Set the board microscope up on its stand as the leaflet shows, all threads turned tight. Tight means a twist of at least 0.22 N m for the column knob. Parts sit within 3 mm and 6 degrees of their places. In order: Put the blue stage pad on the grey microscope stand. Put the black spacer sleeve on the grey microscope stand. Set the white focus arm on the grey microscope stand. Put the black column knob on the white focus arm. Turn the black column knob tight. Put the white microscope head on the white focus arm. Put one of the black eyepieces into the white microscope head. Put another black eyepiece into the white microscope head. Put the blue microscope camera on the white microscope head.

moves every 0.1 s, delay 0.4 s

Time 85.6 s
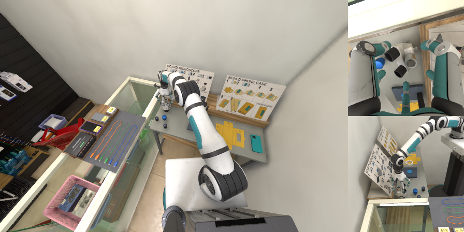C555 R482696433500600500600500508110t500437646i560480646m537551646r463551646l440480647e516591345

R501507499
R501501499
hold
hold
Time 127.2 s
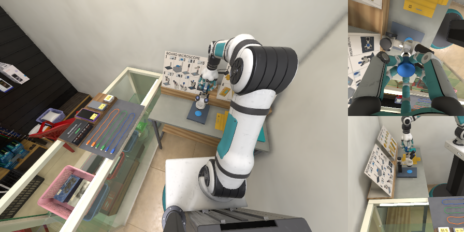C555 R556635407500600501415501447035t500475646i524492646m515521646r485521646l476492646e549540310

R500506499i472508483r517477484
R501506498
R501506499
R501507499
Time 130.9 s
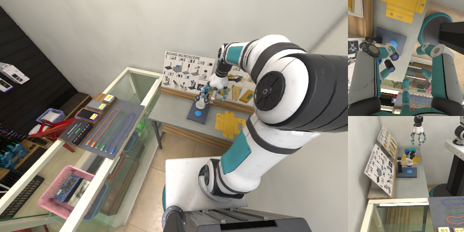C555 R560626378501600501416501447085t500450646i548484646m530541646r470541646l452484647e548530282

hold
hold
hold
hold
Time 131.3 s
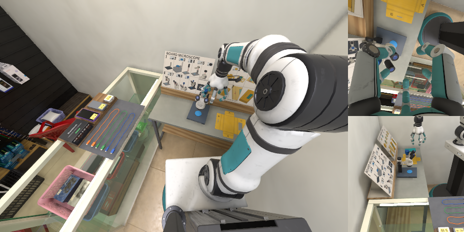C555 R560626378501600501416501447085t500450646i548484646m530541646r470541646l452484647e548530282

hold
hold
hold
hold
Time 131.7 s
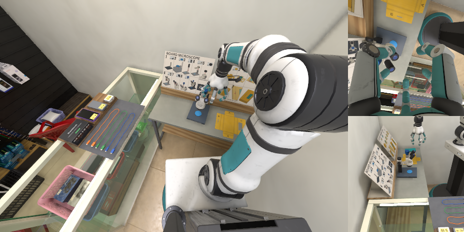C555 R560626378501600501416501447085t500450646i548484646m530541646r470541646l452484647e548530282

done
